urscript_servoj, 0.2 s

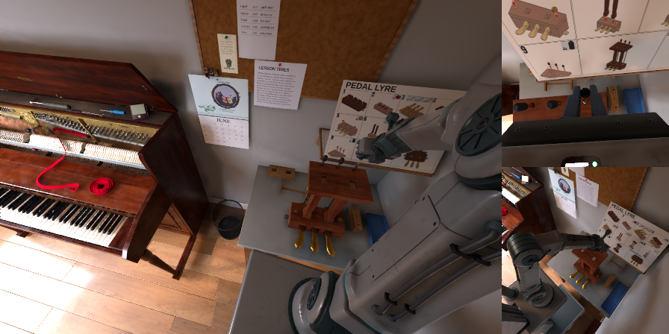R joints 15 10 1 120 27 21 139, 558 -94 445, 53 3 -85, 6 -100 0, 15. Torso joints 593. Base. Camera -3 173 920, 62 18 -76, 28 -96 0
servoj([0.2676, 0.1700, 0.0096, 2.1020, 0.4630, 0.3680, 2.4315])
rq_move(221)
set_torso([0.593])
set_base([0.000, 0.000, 0.0000])

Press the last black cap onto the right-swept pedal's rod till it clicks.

servoj([0.2637, 0.1671, 0.0136, 2.1057, 0.4627, 0.3670, 2.4306])
rq_move(255)
set_base([0.000, 0.000, -0.0002])
